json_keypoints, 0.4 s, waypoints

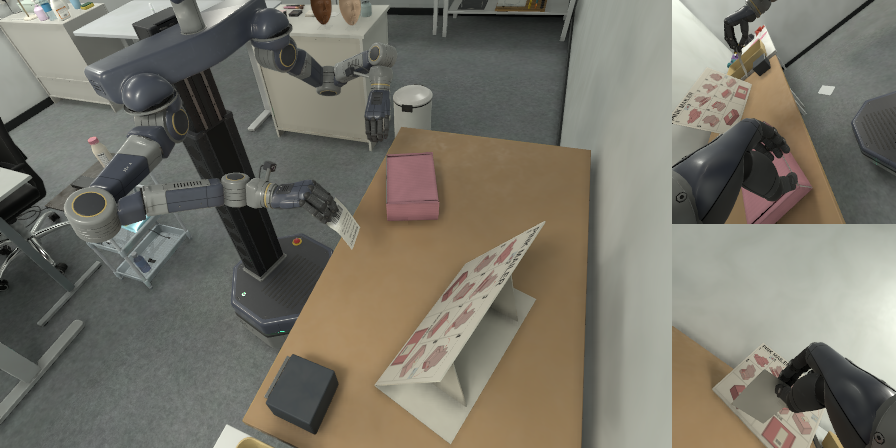R 528 -117 1039, 68 29 -68, 62 26 74, 0, tips 16 44 123, 19 53 125, 5 53 124, -12 46 120, -28 50 109. L 360 299 948, 0 0 -100, -38 93 1, 30, tips 15 -24 124, 21 -69 125, 4 -70 126, -12 -71 121, -28 -72 109. Base. Camera 1017 -582 1694, -50 48 -72, 78 61 -13
{"right": {"points": [446.4, -151.6, 1120.4, 521.6, -119.9, 1031.8, 534.1, -114.7, 1046.5], "thumb": [15.8, 43.5, 122.7], "index": [19.4, 52.6, 125.3], "middle": [4.5, 52.8, 124.5], "ring": [-11.7, 45.5, 119.6], "little": [-28.0, 49.8, 109.2]}, "left": {"points": [360.3, 298.3, 1067.6, 350.6, 322.1, 947.7, 369.5, 275.6, 947.4], "thumb": [14.9, -24.5, 123.9], "index": [20.7, -69.3, 125.0], "middle": [3.9, -70.0, 125.8], "ring": [-12.5, -70.7, 121.5], "little": [-27.6, -72.3, 109.0]}, "base": [0.0, 0.0, 0.000]}

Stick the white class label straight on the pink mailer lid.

{"right": {"points": [442.7, -64.2, 1093.5, 520.8, -25.9, 1010.2, 532.2, -20.6, 1025.7], "thumb": [19.5, 67.8, 110.5], "index": [19.7, 32.8, 115.3], "middle": [4.9, 43.6, 119.6], "ring": [-11.7, 45.7, 119.7], "little": [-27.9, 50.4, 109.1]}, "left": {"points": [404.9, 324.8, 1059.5, 395.1, 347.7, 939.4, 419.2, 302.5, 939.7], "thumb": [15.0, -23.4, 124.0], "index": [20.6, -70.0, 124.8], "middle": [3.9, -69.2, 125.4], "ring": [-12.5, -70.9, 121.6], "little": [-27.6, -72.1, 109.0]}, "base": [0.1, 0.1, 0.000]}
